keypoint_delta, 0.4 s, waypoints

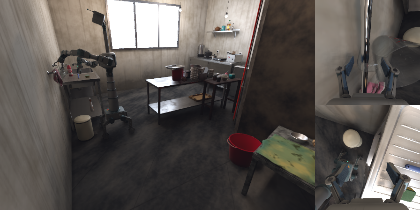R -1244 518 2415, -18 97 -18, -73 -1 69, 96. L -1349 371 2087, -51 82 -26, 73 58 38, 72. Base. Camera 1537, 0 40 91, 100 0 0

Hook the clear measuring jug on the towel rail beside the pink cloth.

R500500500500500500500500500 L509484505501501499501502499 B500500500
